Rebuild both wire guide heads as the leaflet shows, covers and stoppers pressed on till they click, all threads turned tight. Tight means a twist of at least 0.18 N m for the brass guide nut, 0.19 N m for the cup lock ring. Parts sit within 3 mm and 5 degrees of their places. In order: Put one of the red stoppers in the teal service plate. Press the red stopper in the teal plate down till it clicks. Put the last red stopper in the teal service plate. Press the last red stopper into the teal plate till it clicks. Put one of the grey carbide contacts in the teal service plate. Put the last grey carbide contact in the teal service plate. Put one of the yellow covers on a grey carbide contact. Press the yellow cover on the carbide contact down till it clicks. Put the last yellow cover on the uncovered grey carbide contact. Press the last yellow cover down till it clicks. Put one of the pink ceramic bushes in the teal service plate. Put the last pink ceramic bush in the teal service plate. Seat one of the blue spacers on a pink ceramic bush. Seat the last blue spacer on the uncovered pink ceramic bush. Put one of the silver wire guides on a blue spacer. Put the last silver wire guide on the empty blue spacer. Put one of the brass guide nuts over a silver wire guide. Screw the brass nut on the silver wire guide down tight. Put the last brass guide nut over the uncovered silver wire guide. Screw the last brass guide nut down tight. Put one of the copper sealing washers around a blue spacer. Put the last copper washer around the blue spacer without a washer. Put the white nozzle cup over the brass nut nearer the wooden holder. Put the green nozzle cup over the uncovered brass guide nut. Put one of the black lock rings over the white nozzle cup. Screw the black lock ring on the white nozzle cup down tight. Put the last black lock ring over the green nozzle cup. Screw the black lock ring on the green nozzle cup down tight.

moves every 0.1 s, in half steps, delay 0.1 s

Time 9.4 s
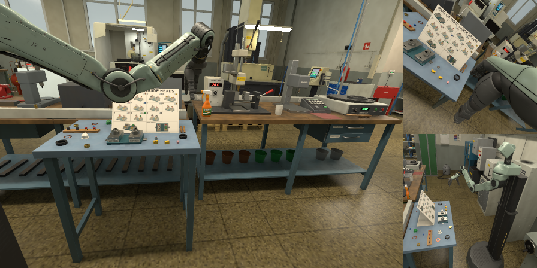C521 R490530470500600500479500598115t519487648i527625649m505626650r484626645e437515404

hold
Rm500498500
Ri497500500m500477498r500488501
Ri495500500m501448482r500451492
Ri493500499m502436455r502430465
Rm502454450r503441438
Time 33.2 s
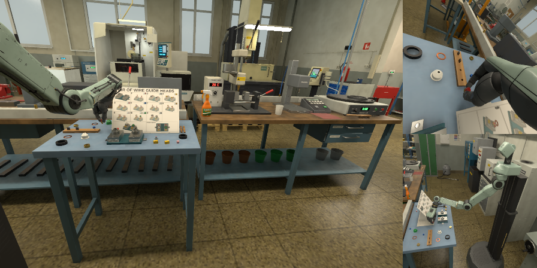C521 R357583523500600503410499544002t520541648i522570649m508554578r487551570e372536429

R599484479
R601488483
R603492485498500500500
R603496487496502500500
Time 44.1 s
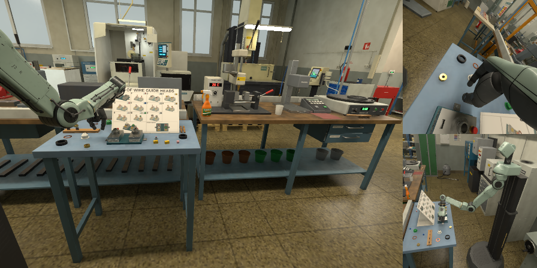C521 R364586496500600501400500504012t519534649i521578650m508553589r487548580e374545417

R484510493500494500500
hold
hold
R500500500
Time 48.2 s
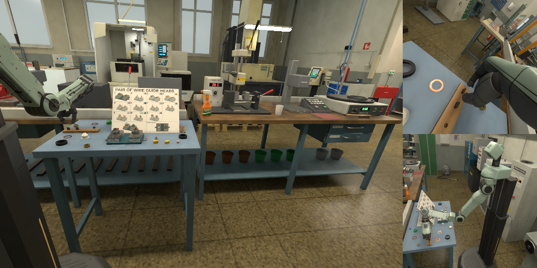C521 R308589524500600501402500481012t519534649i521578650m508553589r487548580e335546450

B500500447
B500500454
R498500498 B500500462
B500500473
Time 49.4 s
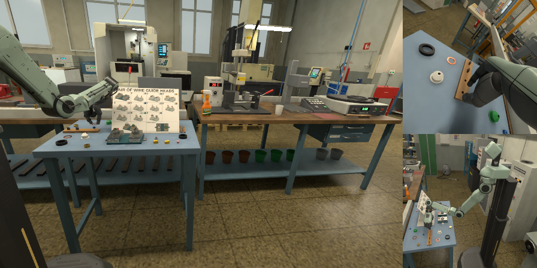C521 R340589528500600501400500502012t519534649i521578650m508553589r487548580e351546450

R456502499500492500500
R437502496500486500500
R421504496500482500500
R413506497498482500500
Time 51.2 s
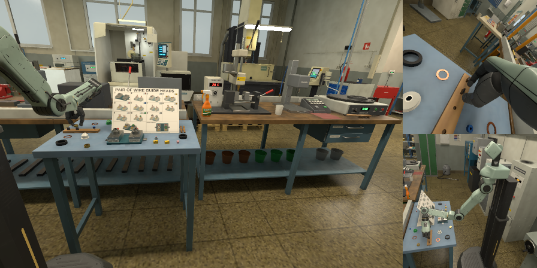C521 R313594527500600500402500483012t519534649i521578650m508553589r487548580e340546452

R500522496t501509498i501492498m500500497r500500497
R500512496t500501500i500499500m499500500r499500500
Rm500500501r500500501
Rt500497501i500503501m500500502
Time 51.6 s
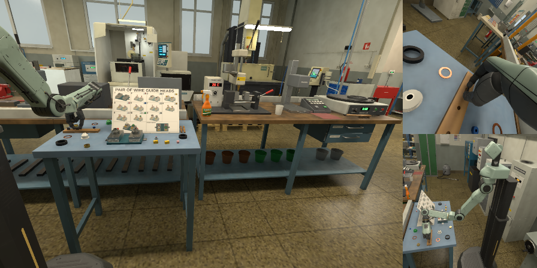C521 R313599526500600500402500482003t520540648i521573649m508553588r487548578e340546451

Rt500501500i500499500
Rt500505500i500495500
Rt500506500
Rt500503500i501495500
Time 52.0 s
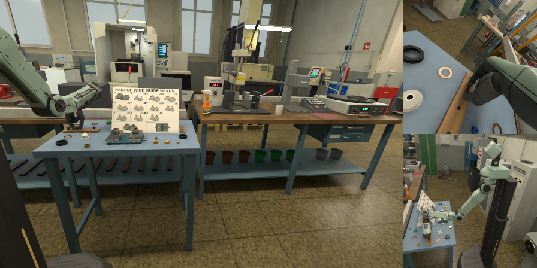C521 R313599526500600500402500482004t520539649i521573650m508553590r487548580e340546451

Rt500504499i500497499m500500499
R500502500t501507497i501493497m500500496r500500497
Rt501508497i501493497r500500496
Rt501509497i502491497m500500496
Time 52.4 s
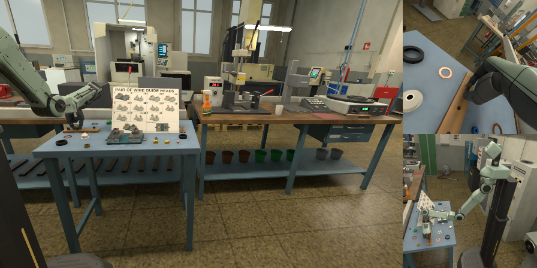C521 R313599526500600500402500482002t519541649i521572650m508553588r487548579e340546451

Ri501492498m500500496r500500497
Rm500500496r500500497
Rt501509498m500500496r500500497
R500498500m500500496r500501497
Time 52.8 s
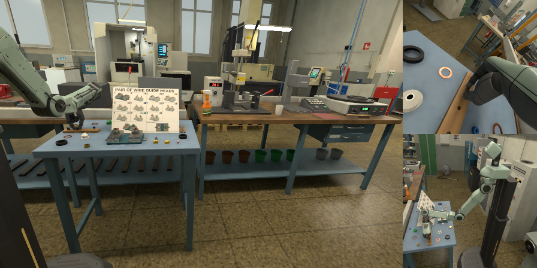C521 R313599526500600500402500482002t519541648i521572650m508553583r487549574e340546451

R500488500m500500496r500501497
R502476500
R506464497500504498500m500501497r500501497
R512456495500510500500
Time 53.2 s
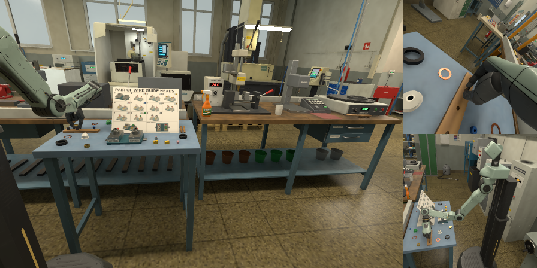C521 R313597526500600500402500482002t519541649i521572650m508553579r487550571e340546451

R521466492500520500500
R531480491500528500500m500500499r500501498
R537488490500532500500
R539492488500536500500
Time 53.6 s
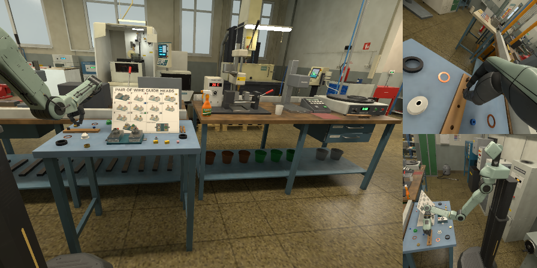C521 R318589524500600500400500496002t519542649i521572650m508554576r487551568e342549447

R539494486500536500500
R541494488500536500500
R541494488500536500500
R539494488500536500500
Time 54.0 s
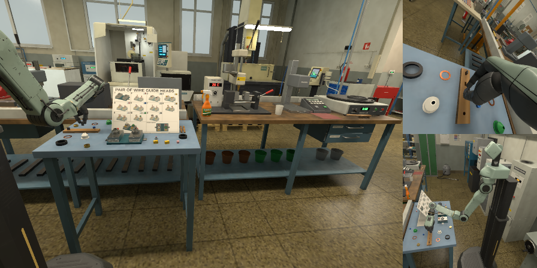C521 R327587522500600500403500524002t519542649i521572650m508554576r487551567e344553438

R539492488500536500500
R539492488500536498500
R539494486500536498500
R539494486500536500500
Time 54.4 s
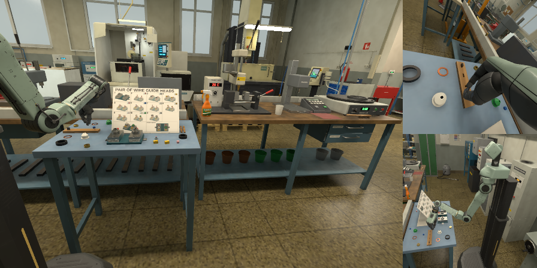C521 R336586519500600500414500550002t519542649i521572650m508554576r487551567e346556429

R541492488500536500500
R541492488500536500500
R539494486500536498500
R539492488500536498500
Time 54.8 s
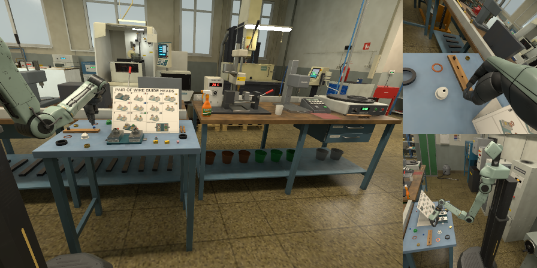C521 R345584516499600500431499572002t519542649i521572650m508554576r487551567e346559421

R539492488500536500500
R539492488500536500500
R539494486500536498500
R539494488500536498500
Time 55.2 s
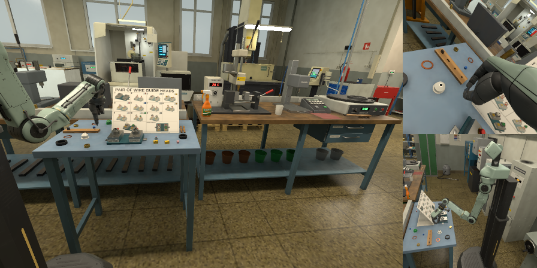C521 R352582514499600500451499587002t519542649i521572650m508554576r487551567e345560415

R539494488500536500500
R539492488500536500500
R541492486500536498500
R541492488500536498500
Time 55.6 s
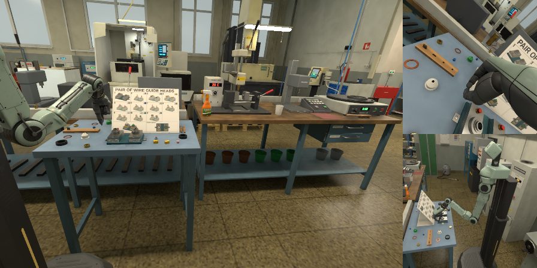C521 R362581511499600500480500598002t519542649i521572650m508554576r487551567e344561410

R539492488500536498500
R539494488500536498500
R539496488500536500500
R539496488500536500500
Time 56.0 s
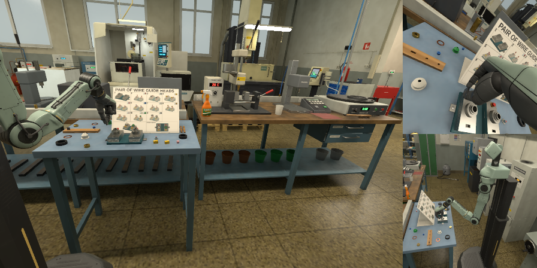C521 R371579508500600500508500600002t519542649i521572650m508554576r487551567e343562407

R539498486498536498500
R539500486498536498500
R539500488500536498500
R539500488500538498500
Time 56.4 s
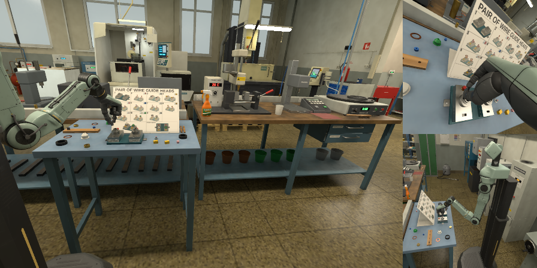C521 R380579505500600500536500593002t519542649i521572650m508554576r487551567e342562406

R539500488500538500500
R539502488500536500500
R539502488500536498500
R539500488500536498500
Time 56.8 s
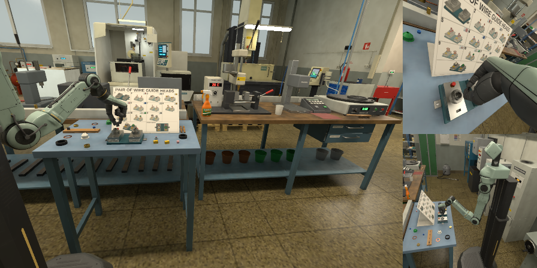C521 R388579502499600501558500582002t519542649i521572650m508554576r487551567e342562406

R539500488498536498500
R539500488498536498500
R539500488500536500500
R539502488500536500500
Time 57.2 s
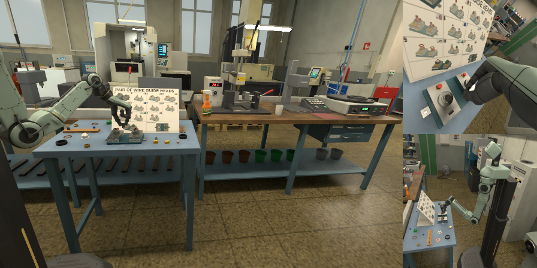C521 R398579499500600500580500560002t519542649i521572650m508554576r487551567e343561408

R539502488498536498500
R539500488500536498500
R537502488500534500500
R535506488500532500500
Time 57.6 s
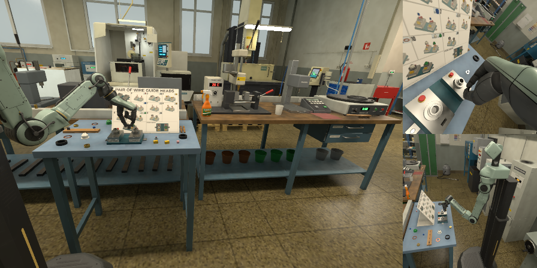C521 R406580496500600501594500535002t519542649i521572650m508554576r487551567e346561412

R527522491498526498500
R519534494498516498500
R510534497500508498500
R502528500
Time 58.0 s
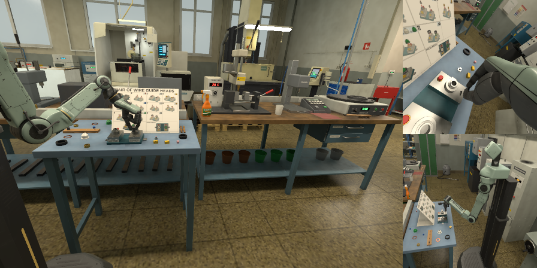C521 R413584494500600500599500516002t519542649i521572650m508554576r487551567e347560415

R498516500500500500500
hold
hold
hold
